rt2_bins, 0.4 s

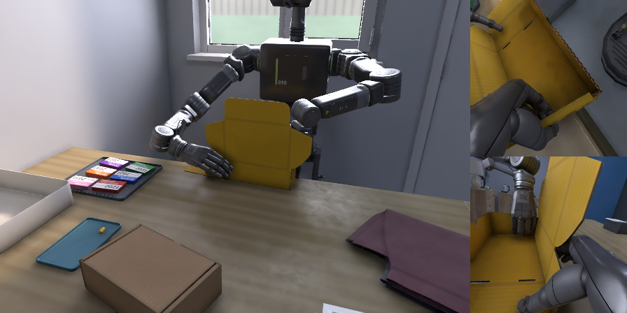R 557 -164 829, -28 58 -76, 47 78 42, 88, tips 33 -3 124, 21 100 125, 4 100 125, -12 100 122, -28 100 105. L 514 77 821, 3 37 -93, 2 93 37, 6, tips 15 -35 123, 18 -55 125, 5 -57 122, -12 -58 120, -27 -56 109. Base. Camera 1519 173 1321, -88 -26 -40, -28 96 0

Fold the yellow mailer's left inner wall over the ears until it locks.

0 128 128 128 128 128 128 1 128 128 128 129 127 128 128 128 128 128 128 128 128 128 128 127 128 127 142 129 128 255 128 128 128 128 128 128 128 128 128 128 128 128 128 128 128 128 128 128
